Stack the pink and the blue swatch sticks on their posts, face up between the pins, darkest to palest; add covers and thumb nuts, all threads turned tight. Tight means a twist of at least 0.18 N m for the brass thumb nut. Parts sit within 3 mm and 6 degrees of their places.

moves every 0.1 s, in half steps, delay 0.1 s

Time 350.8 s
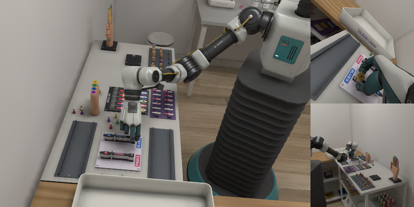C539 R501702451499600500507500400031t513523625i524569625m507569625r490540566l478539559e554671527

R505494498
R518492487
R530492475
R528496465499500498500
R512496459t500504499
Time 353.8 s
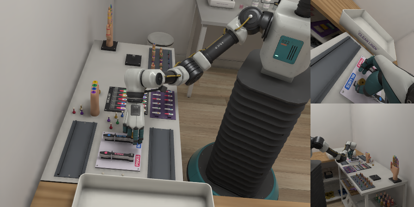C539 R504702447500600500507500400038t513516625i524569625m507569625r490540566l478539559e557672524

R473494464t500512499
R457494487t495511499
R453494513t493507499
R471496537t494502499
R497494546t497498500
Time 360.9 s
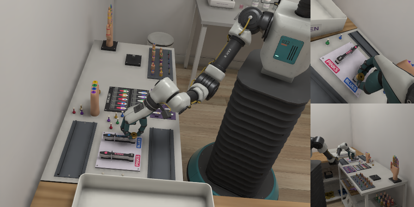C539 R501702451501600500401501484017t512530624i524562625m505562625r490540563l479539557e575681512

R501496497501562502500t509528490i497487495m500486494r500500497
R500496496500562500500t511529488m499486493r500500497l500500498
R498494496500562500500t513529488i498487495l500500498
R499494498500558500500i498488496m499485493r499501497l500500498
R500494500501540502500t514529489i498489496l500501498
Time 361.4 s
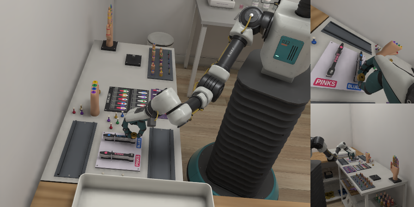C539 R501703451501600500407501537016t508530623i523559624m506563625r491540559l479540554e576674500

Rt516529489i498490496m500483492
Rt518530488r500501499l500501499
R503496501500498500500
hold
Rt519530488m497482492r500501499l500501499
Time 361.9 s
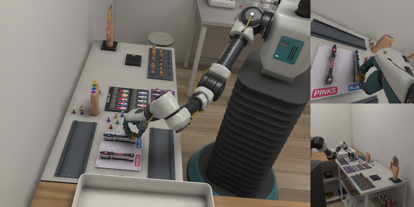C539 R500703451500600501414500551015t507530623i525558624m508563625r490541557l478541552e576670496

hold
Rt520530488i497490496r500501499
R501496502498500501500t511517495i498494498m500490496
R502494505497496499500t492498500i500499500m502499499r500500501
R510492507497492499500t485484504i501504500m502503500l500499501
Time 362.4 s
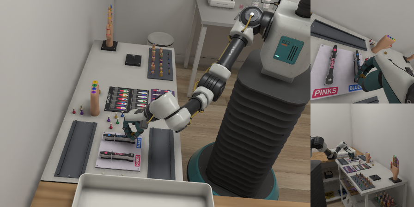C539 R500703450499600500414499551000t528544620i523556624m504562625r490542556l478542551e576670496

R510494508500490500500t486481504i501507501m502506500
R510498508502492499500t486482502i501510501m501508500r500499502l500499501
Rt489491500i500509501m500507500r500500503l500500501
Rt498497501i499507501m500502501r500499504l501498505
Rt502501501i499503501l500500504
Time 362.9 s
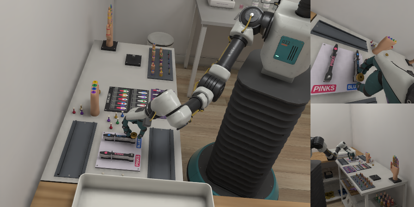C539 R501702451500600499411500545030t512522624i525566625m507570625r490542558l478541552e576672499

Rt504503500m500498500r500497504l500499502
Rt503502500r500498503l500500502
Rr500499503
R504494500
Rl501500502
Rr500501501
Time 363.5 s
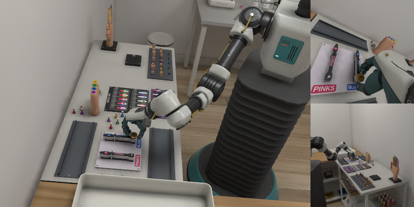C539 R501702451500600500411500545030t514524624i524569626m507569625r490539564l478540557e576672498

hold
Rr500501501l500499501
hold
R503494501t501497500i500503500m500503500
R503478501
R503456501t500498500
R496426506500496500500
R491406513500494500500
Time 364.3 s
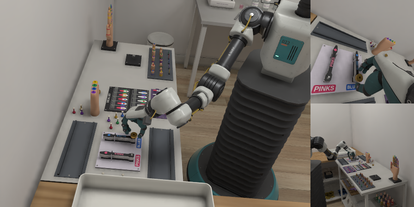C539 R501699451500600500411500545035t515521624i524572626m507572625r490540566l479539560e576671498

R476398530500492500500
R460402547500490500500
R443416563500488500500
R435432575500488500500
R432452583500486500500
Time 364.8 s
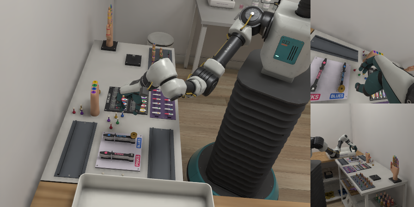C539 R493676460500600499408501538036t515521624i524572626m507572625r490540566l479539560e566666501

R430468589500486500500
R431480595501486502500
R436488597501486502500
R441496602498486501500
R445500606498486501500
